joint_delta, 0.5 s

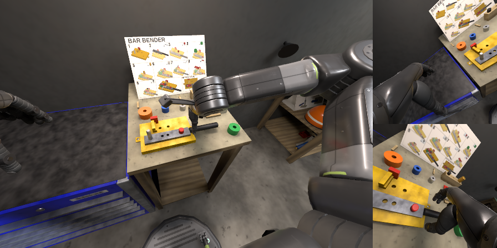R joints 124 44 -109 129 -112 85 -79, 445 -160 79, 0 -1 -100, 96 -26 0, 64, tips 15 7 124, 24 86 126, 6 86 126, -10 40 62, -21 39 57. L joints 127 64 -75 134 93 -98 70, 362 220 221, 0 -1 -100, -100 0 0, 96, tips 15 13 123, 21 -106 124, 4 -106 125, -12 -107 121, -28 -103 103. Torso joints 208. Base. Head -17 40. Camera 137 -24 433, 64 -23 -73, -29 -96 4

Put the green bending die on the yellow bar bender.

R531740478544479470308510t500496500i500505500m500505500r500500503l500500502 Lt500500500i500500500m500500500r500501500l500499499 B500500500
